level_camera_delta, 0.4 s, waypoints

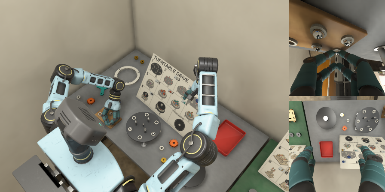R 197 931 680, 0 100 0, -71 0 70, 112, tips 19 -66 131, 19 66 131, -19 66 131, -19 -66 131. L -246 1273 810, -25 73 -63, 93 0 -37, 10, tips 18 13 131, 19 -14 130, -19 -7 131, -19 6 131. Base. Camera 1310, -3 79 61, 100 4 0

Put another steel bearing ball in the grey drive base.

R500500501 L500492500500500500490t500497499i500505499m500505498r500494498 B500500500
